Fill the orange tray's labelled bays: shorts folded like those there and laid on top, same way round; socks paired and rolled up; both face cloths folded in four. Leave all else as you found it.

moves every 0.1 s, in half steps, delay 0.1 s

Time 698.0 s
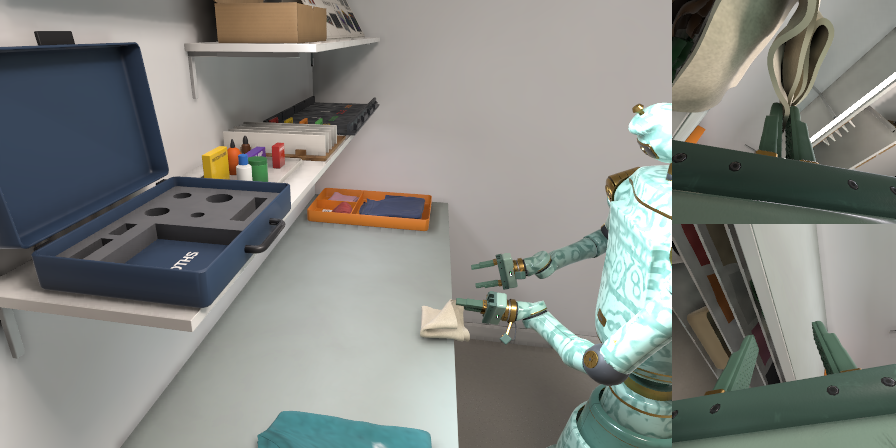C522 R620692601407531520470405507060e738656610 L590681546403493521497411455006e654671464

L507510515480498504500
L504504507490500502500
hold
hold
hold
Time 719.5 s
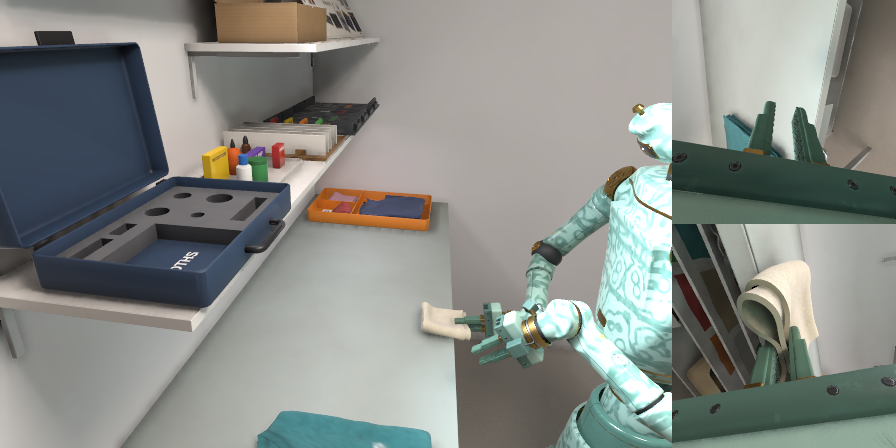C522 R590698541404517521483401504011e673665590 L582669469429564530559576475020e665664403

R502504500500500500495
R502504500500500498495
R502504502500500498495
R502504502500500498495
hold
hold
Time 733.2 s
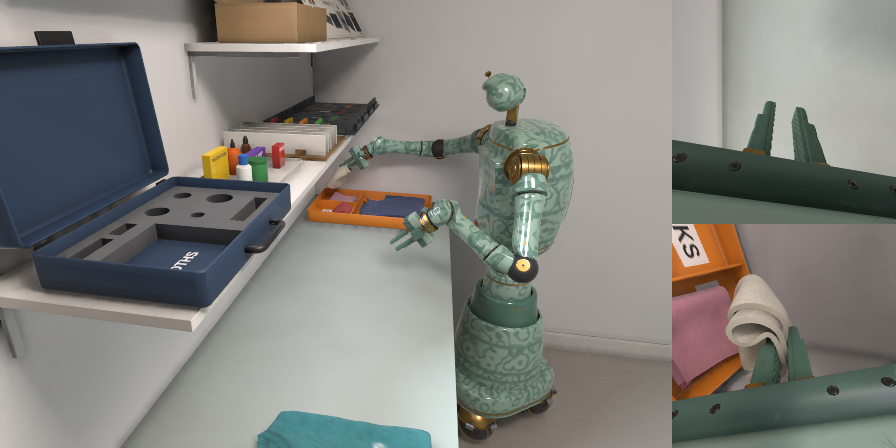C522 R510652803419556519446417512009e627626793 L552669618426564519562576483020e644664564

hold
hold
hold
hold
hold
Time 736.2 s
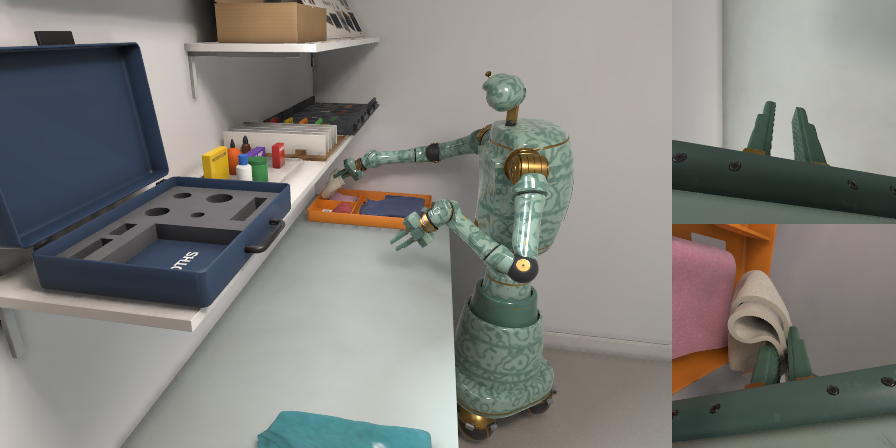C522 R502666807416550520446422468009e620629787 L552669618426564519562576483020e644664564

hold
hold
hold
hold
hold
R496502498501498502500
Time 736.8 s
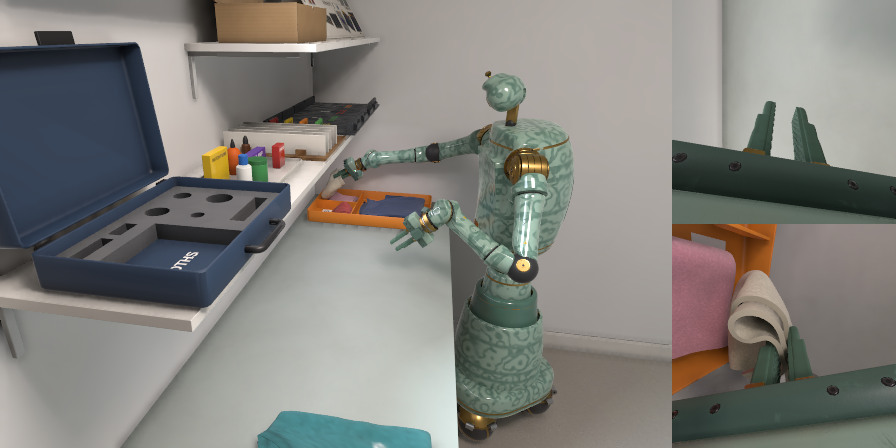C522 R502666807416550520446422468009e620629787 L552669618426564519562576483020e644664564

R489506495502498503500
R487508495503498505500
R487510495503500505500
R492510499502500503500
R493512497500500503500
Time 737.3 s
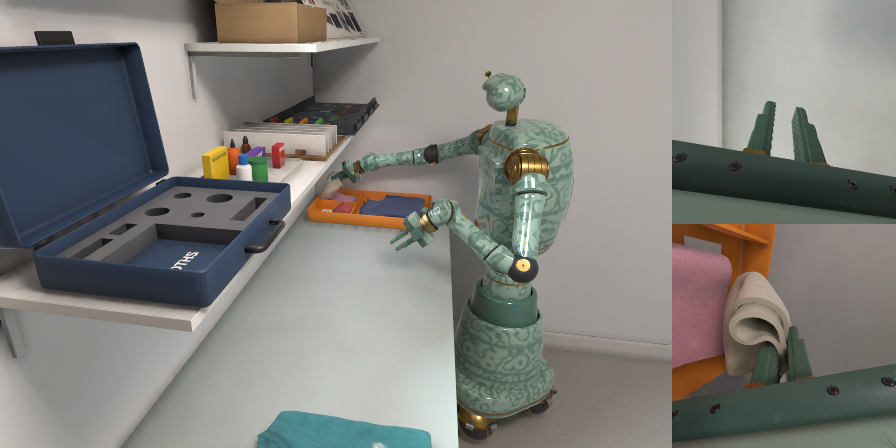C522 R499669806414548520448421467009e617630784 L552669618426564519562576483020e644664564

R496512498497502502500
R499514498
R503512498496502501500
R509512499493504500500
R513510498493504500500
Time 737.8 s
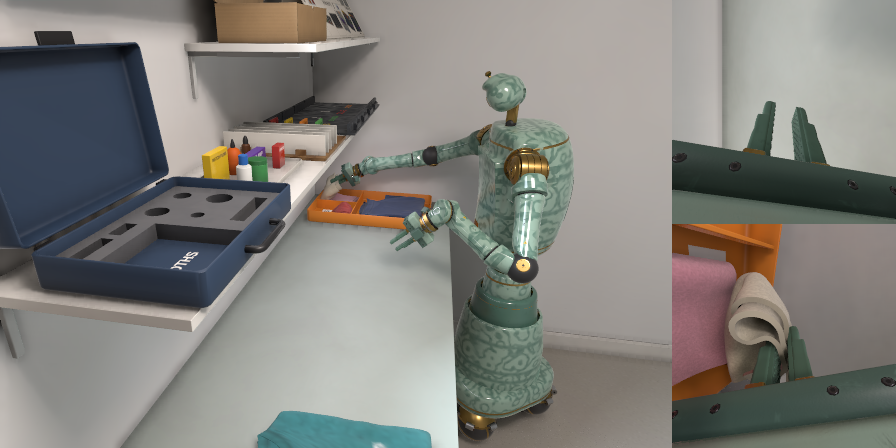C522 R499673806414548520448419472009e616632782 L552669618426564519562576483020e644664564

R516508498492504499500
R516506498490504500500
R516506498490504500500
R516508498490504497500
R517508496490506497500
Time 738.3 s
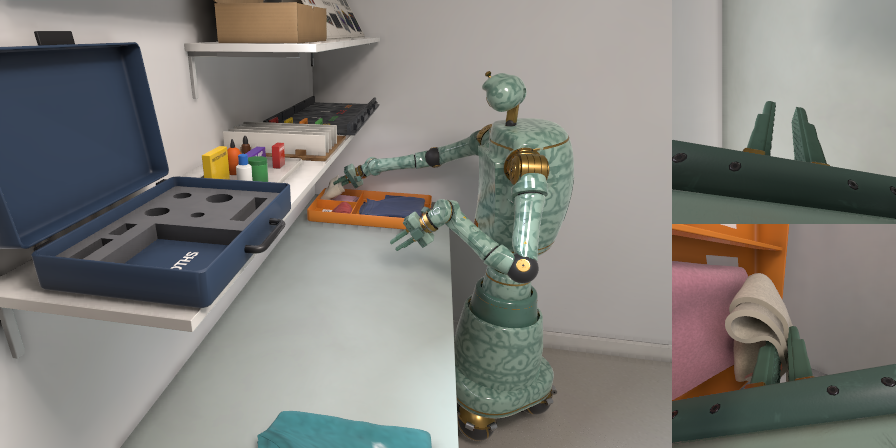C522 R503675805416550519446418481009e620634784 L552669618426564519562576483020e644664564

R517506496490506497500
R518506497489506495500
R516506498489504495500
R516506498489504495500
R517508496489506495500
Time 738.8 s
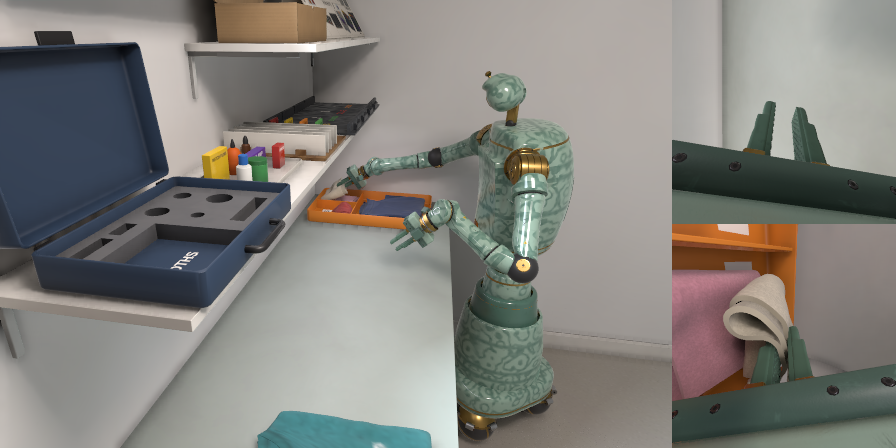C522 R507677805418555518443418491009e623635786 L552669618426564519562576483020e644664564

R517506496491506494500
R512502499
hold
hold
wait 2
R499490498501500502500
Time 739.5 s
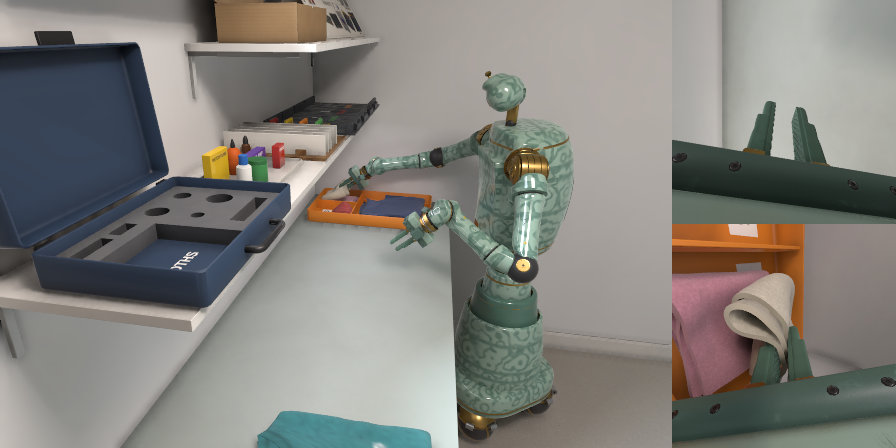C522 R510678804420557518441419495009e625635787 L552669618426564519562576483020e644664564

R497480500502498503500
R497474500505498504500
R499474498505498504500
R499476498505498504500
R496476501503498505500
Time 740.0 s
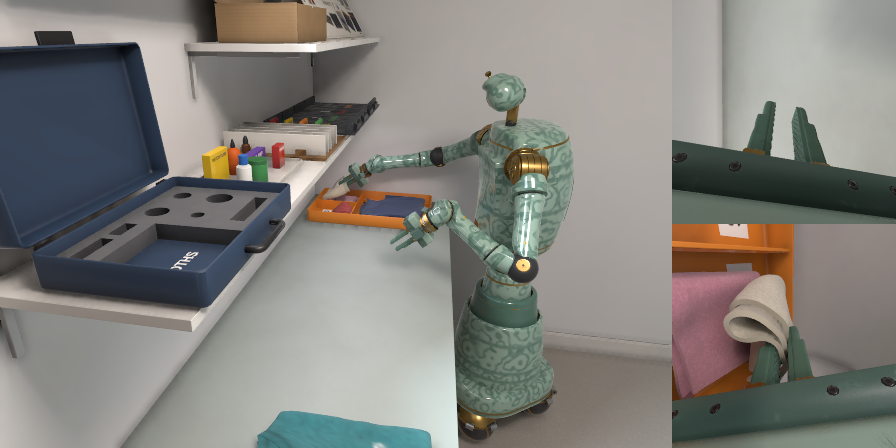C522 R509673804418554519443418491009e626634788 L552669618426564519562576483020e644664564

R488478501506498508500
R482482503509496509500
R480484502511496509500
R481486504511496509500
R480488502510496510500
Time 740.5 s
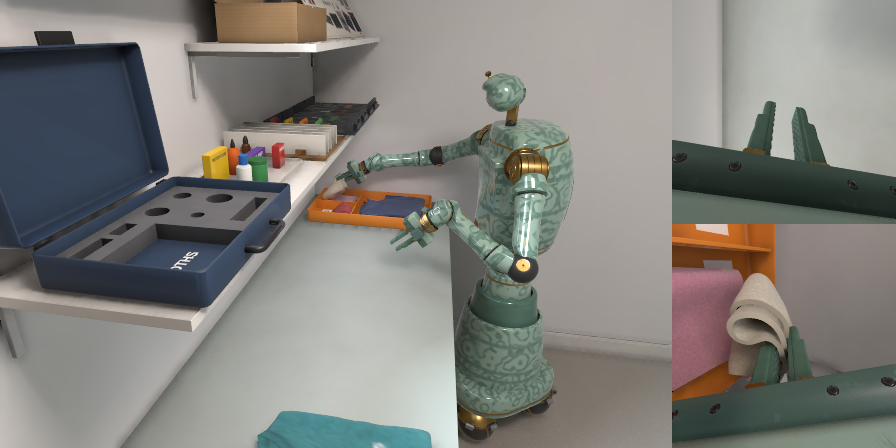C522 R505668804414548520449416483009e623634787 L552669618426564519562576483020e644664564

R478492503510496510500
R478496503509496509500
R480500502507498510500
R478500503507498510500
R480502502507498510500
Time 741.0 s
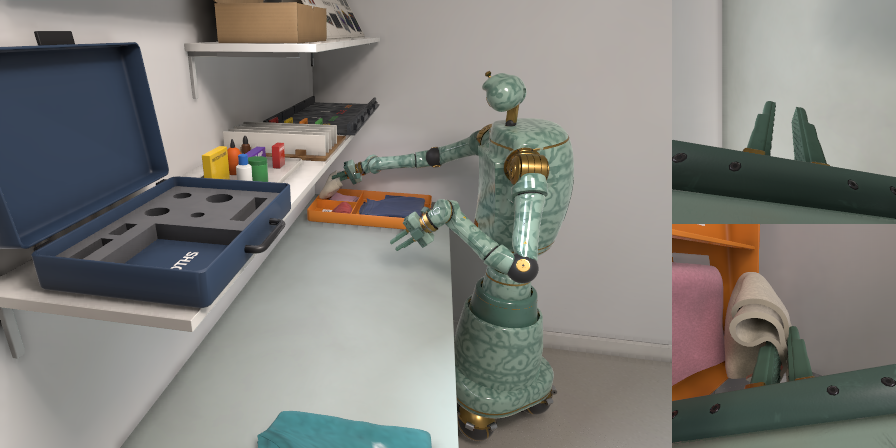C522 R499668805410539521456414475009e618634783 L552669618426564519562576483020e644664564

R488500501
R497500500
R501498502501500502500
hold
R500498500501498502500
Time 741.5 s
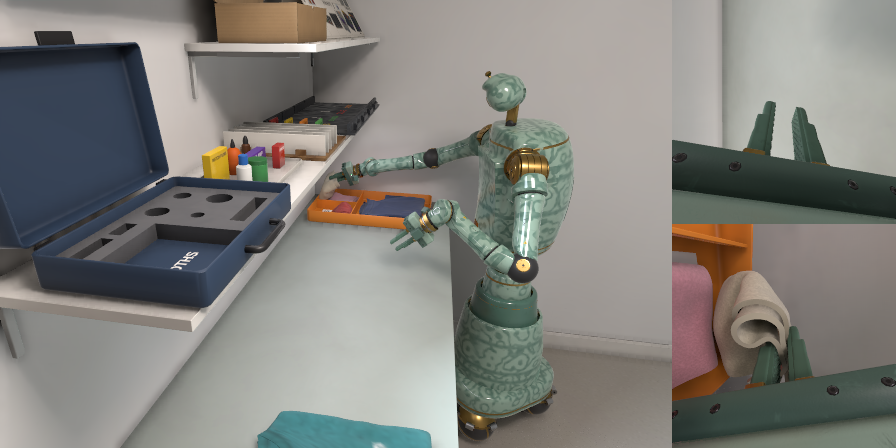C522 R497668806409536521459413472009e616635781 L552669618426564519562576483020e644664564

hold
R502498499
hold
hold
hold
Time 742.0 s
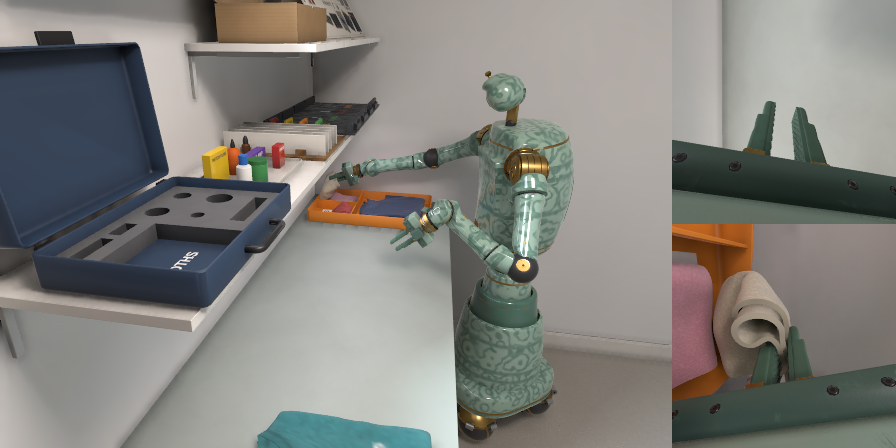C522 R496668806409536521460413472009e617634781 L552669618426564519562576483020e644664564

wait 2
R500506500
R500514500
R499516498
R500516497
R502516499500502500500
R503518500497502500500
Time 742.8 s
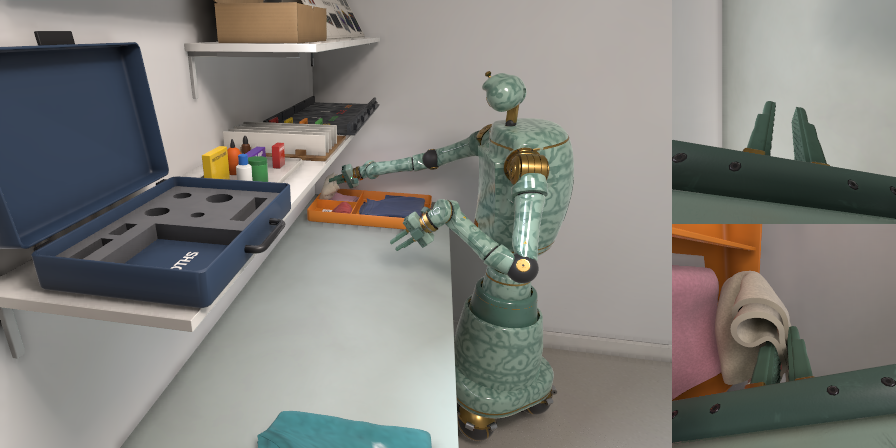C522 R496672805409536521459413472009e615636779 L552669618426564519562576483020e644664564

R504518499496502498500
R506516498495502496500
R510512497494502495500
R515508497491502494500
R518506497491502494500
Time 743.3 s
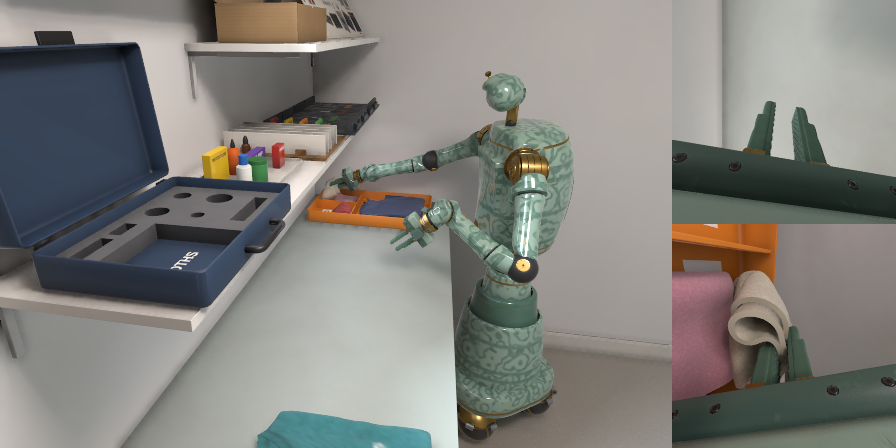C522 R498676805411540521456413477009e616637779 L552669618426564519562576483020e644664564

R520504498491504494500
R520502498491504494500
R519502496491502494500
hold
hold
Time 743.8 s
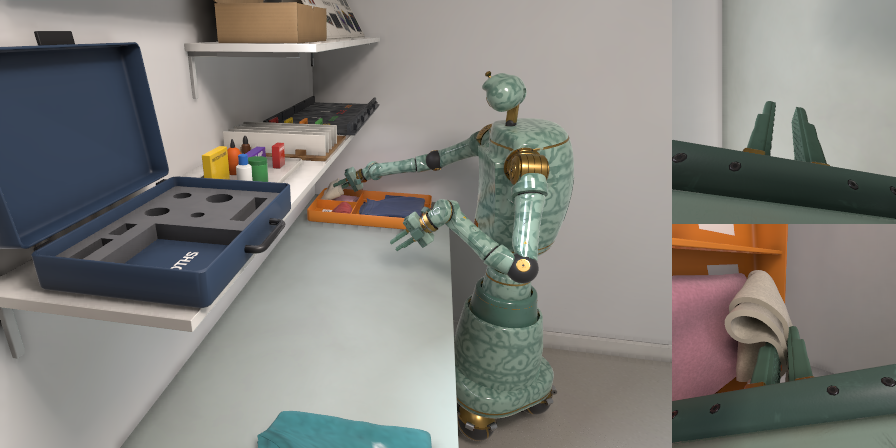C522 R503677804413546520451414485009e621637783 L552669618426564519562576483020e644664564

R500500500499502498500
hold
hold
hold
hold
R510500497495502496500
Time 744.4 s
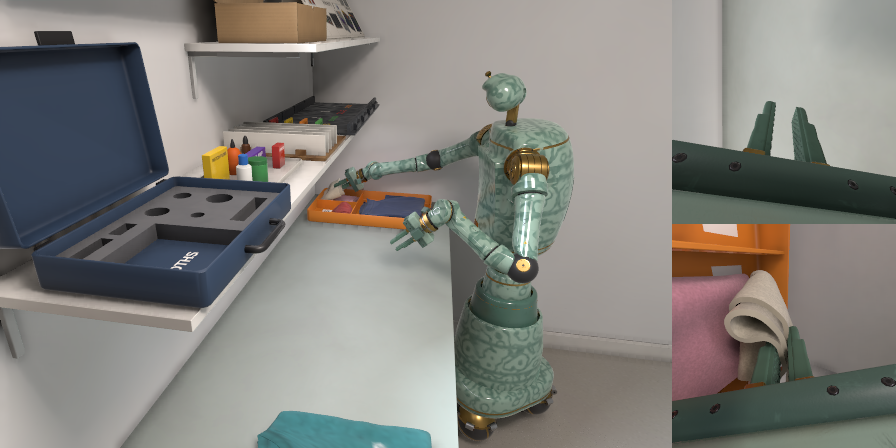C522 R503678804414547520450414486009e620637783 L552669618426564519562576483020e644664564

R518502497491504494500
R523502498490506493500
R522502497490506493500
R521502495490506493500
R520502498490506493500
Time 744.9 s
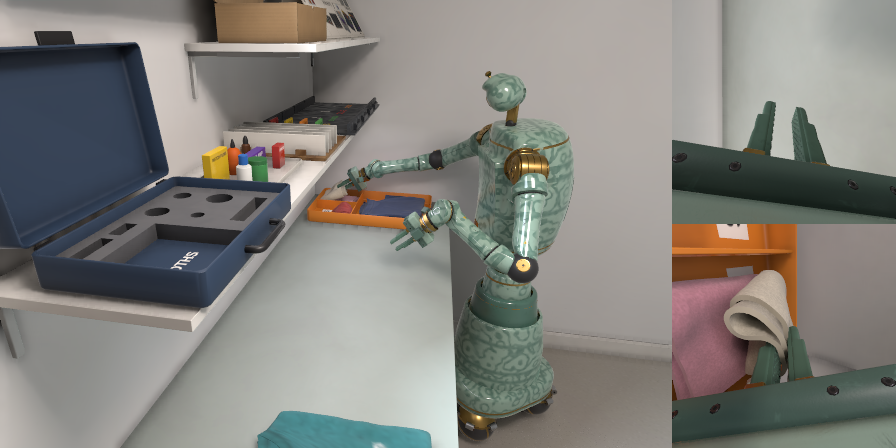C522 R508679803418553520445417495009e624637786 L552669618426564519562576483020e644664564

R520504498491506491500
R521506495490506490500
R521506495490506490500
R522504497490506490500
R521504495490508490500
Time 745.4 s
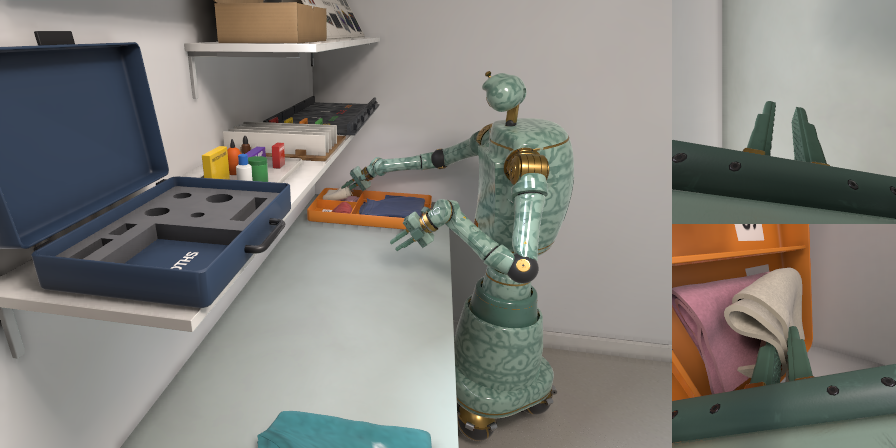C522 R513680802423561520438421505009e627637788 L552669618426564519562576483020e644664564

R519504496490508490500
R513504498
hold
R502500499499500498500
hold
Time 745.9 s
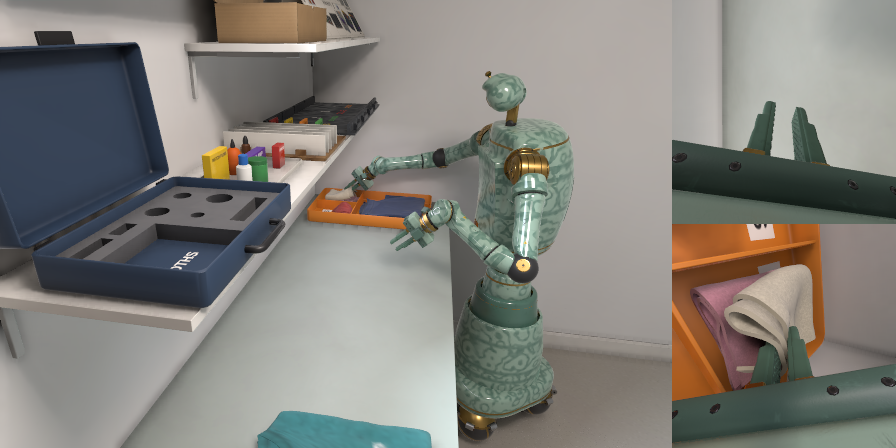C522 R516681802427565520435424511009e628636789 L552669618426564519562576483020e644664564

hold
R502504503502496496500
R505508504507492493500
R506508505509492491500
R506508505509492491500
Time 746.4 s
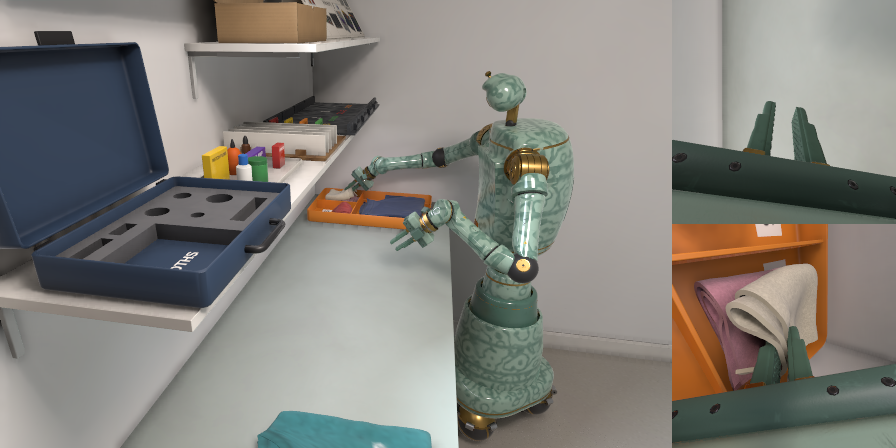C522 R517682802428567519433426505009e628636789 L552669618426564519562576483020e644664564

R507510503506494491500
R506512501503496490500
R504512499501498492500
R504512499503500493500
R504508499501500494500
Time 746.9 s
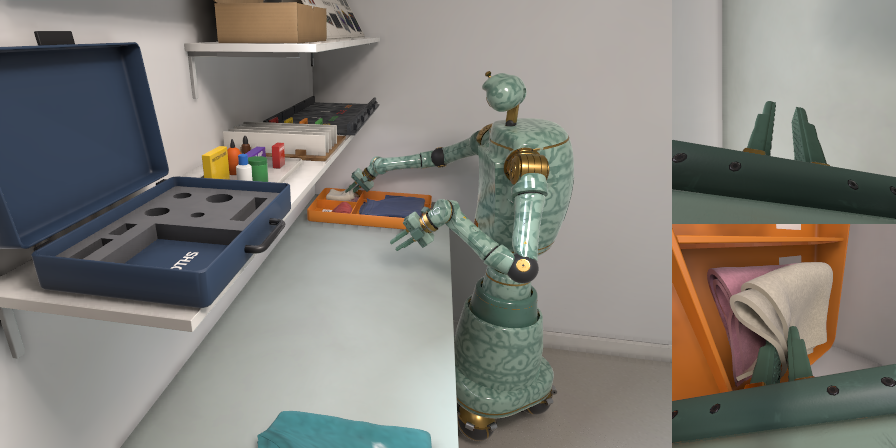C522 R518685803432571519427431500009e627635789 L552669618426564519562576483020e644664564

hold
hold
R500498500
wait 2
R502504499498502497500
R503508498494506495500
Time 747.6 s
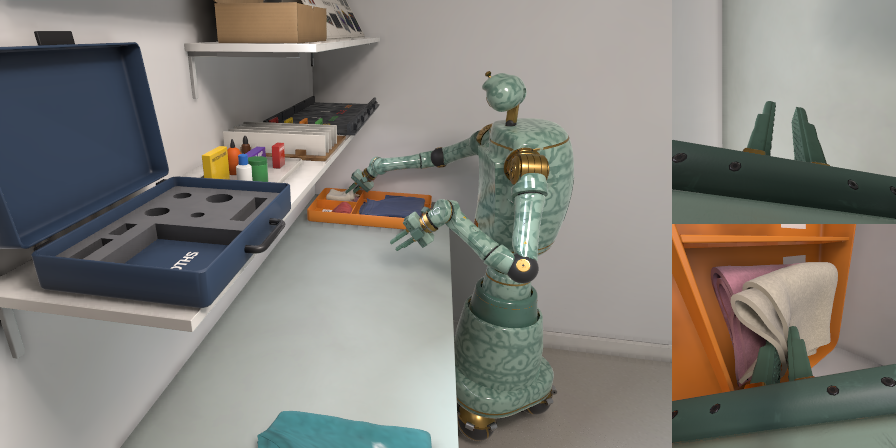C522 R518686803434572519426432500009e626635788 L552669618426564519562576483020e644664564

R502508496491508491500
R500508497491508491500
R500508497491510491500
R502508499491510491500
R500504497
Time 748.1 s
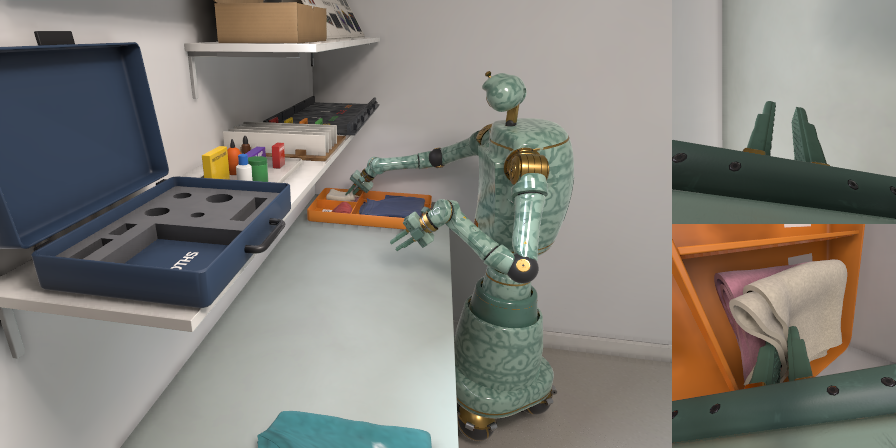C522 R518688802439577518423437510009e623635786 L552669618426564519562576483020e644664564

hold
hold
R502498499497500500500
hold
hold
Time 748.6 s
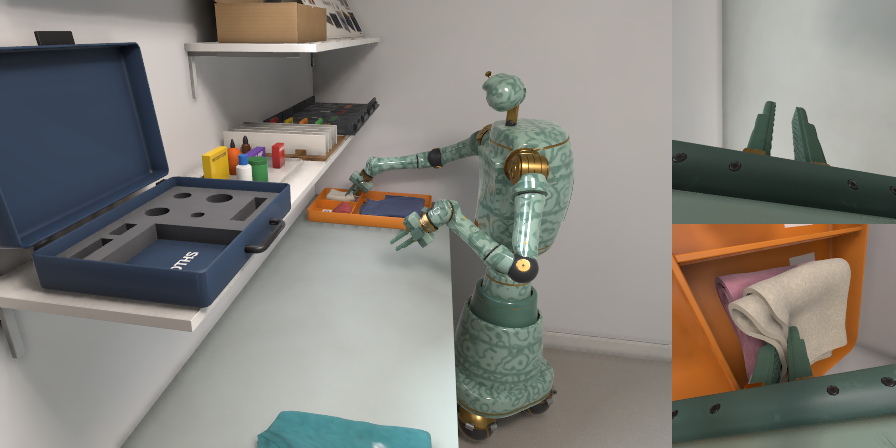C522 R518689802441579517422439513009e622635785 L552669618426564519562576483020e644664564

R497498502498504497513
R495496503494506495500
R495496503495506496500
hold
hold
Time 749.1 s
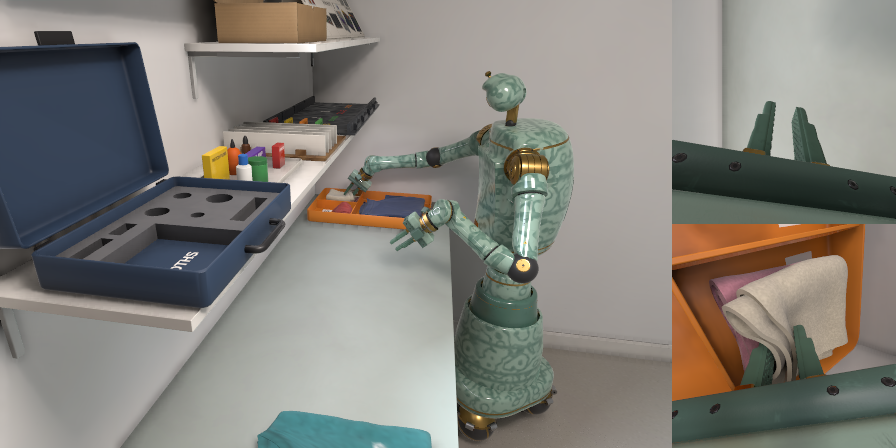C522 R517688802443581516421441517022e620634784 L552669618426564519562576483020e644664564

R502498499
hold
hold
R504498499498500497500
R507496500497502495503
